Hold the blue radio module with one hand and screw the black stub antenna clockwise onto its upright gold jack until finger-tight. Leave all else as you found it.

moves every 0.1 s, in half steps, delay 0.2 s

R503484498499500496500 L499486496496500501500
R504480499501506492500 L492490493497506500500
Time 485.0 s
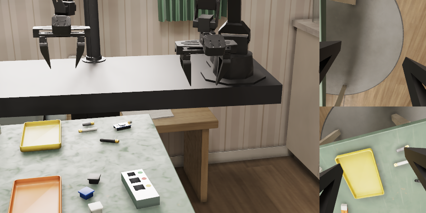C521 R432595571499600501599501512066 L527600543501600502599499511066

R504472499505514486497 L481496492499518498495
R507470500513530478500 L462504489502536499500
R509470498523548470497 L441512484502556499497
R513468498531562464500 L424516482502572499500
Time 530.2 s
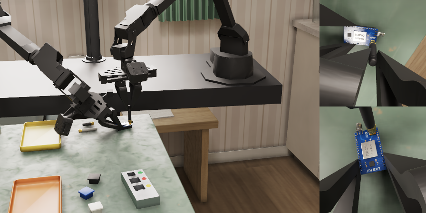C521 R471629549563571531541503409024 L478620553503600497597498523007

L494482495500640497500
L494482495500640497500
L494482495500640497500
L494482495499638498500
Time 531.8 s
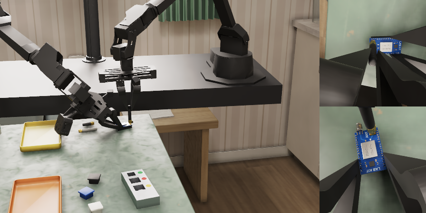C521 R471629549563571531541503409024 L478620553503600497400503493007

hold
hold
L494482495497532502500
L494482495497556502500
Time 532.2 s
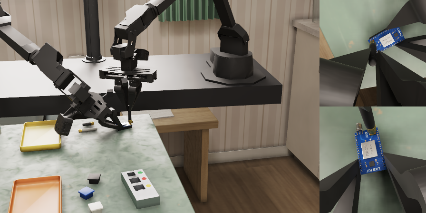C521 R471629549563571531541503409024 L478620553503600498406504533007

L494482495497556502500
hold
hold
hold
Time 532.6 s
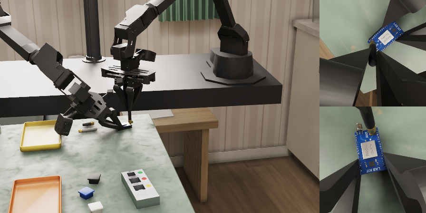C521 R471629549563571531541503409024 L478620553503600497416504555007

L494482495497502502510
L494482495497502502509
hold
L494482495
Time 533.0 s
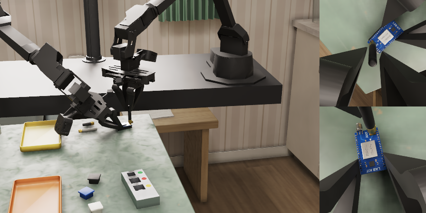C521 R471629549563571531541503409024 L478620553503600497418504556016

L494482495495480504500
L494482495495438506500
L494482495493400508500
L494482495493380508500
L494482495493374508500
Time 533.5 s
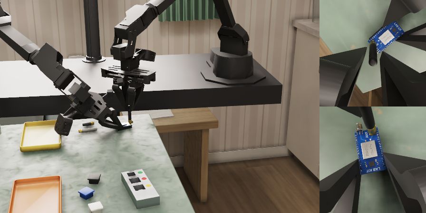C521 R471629549563571531541503409024 L478620553503600498411504546016

L494482495493372508500
L494482495493372508500
L495482496493374508500
L495482496495396506500
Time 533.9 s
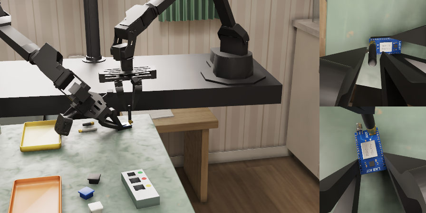C521 R471629549563571531541503409024 L478620553503600497403502475016

L495482496496436505500
hold
hold
L494482495495498504484
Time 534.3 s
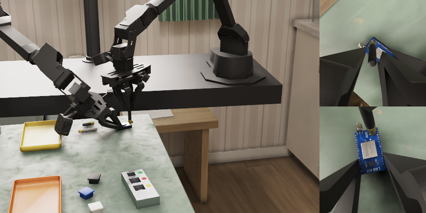C521 R471629549563571531541503409024 L478620553503600497437500423016

hold
hold
hold
L494482495497526502500
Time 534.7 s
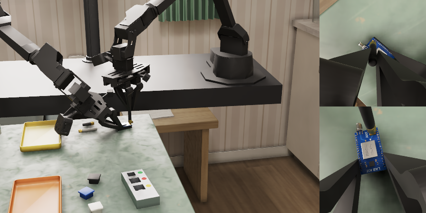C521 R471629549563571531541503409024 L478620553503600497439500421007

L494482495498570501500
L494482495500612500500
L494482495499636498500
L494482495499640498500
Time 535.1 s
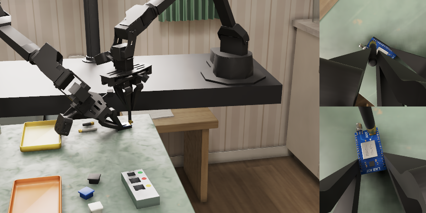C521 R471629549563571531541503409024 L478620553503600497424501436007

L494482495499640498500
L494482495500616500500
L494482495498574501500
hold
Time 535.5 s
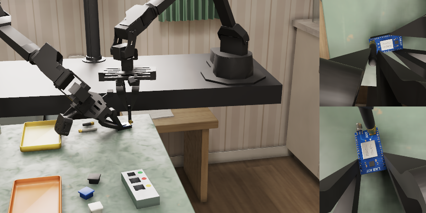C521 R471629549563571531541504409024 L478620553503600497401503511007

hold
L494482495497532502500
L494482495498556501500
L494482495498556501500
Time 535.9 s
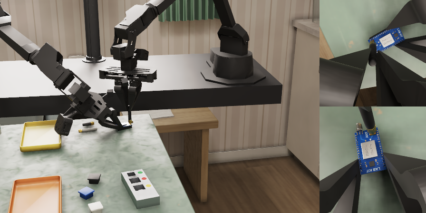C521 R471629549563571531541504409024 L478620553503600497405504532007

hold
hold
hold
L494482495495502504517
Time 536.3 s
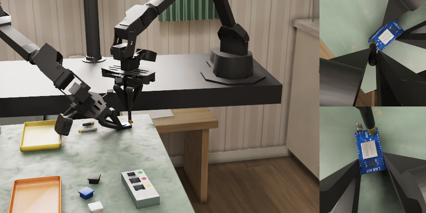C521 R471629549563571531541504409024 L478620553503600498417504555007

hold
hold
hold
R501492494497500500510 L495474496
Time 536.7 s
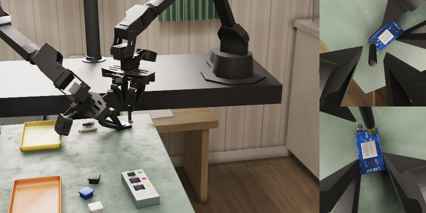C521 R471629549563571531541504409024 L478620553503600497417504556024

R501492494497500500506 L495464496495502506500
R500494497497500500513 L498448497492502509500
L502428499490502510500
R503488500496498498500 L509412508488500511510
